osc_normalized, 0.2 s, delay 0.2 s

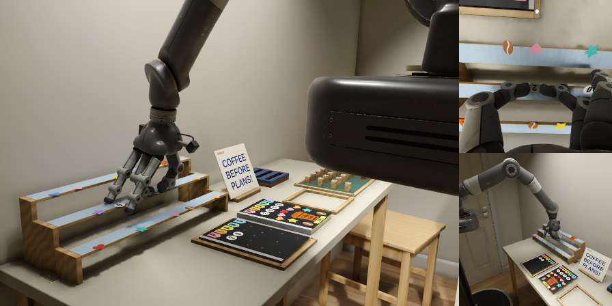R 722 -88 99, 14 3 -99, -17 99 1, 16, tips 0 -22 158, 30 109 169, 0 18 159, -30 113 167. Base. Camera -62 492 399, 67 -71 -21, -73 -69 2

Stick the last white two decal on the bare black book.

[0.000, 0.000, 0.042, 0.000, 0.000, 0.000, 0.98, 0.000, 0.000, 0.000, 0.000, -0.009, 0.005, 0.000, 0.000, 0.000, 0.000, -0.009, 0.006, 0.000, 0.000, 0.000]
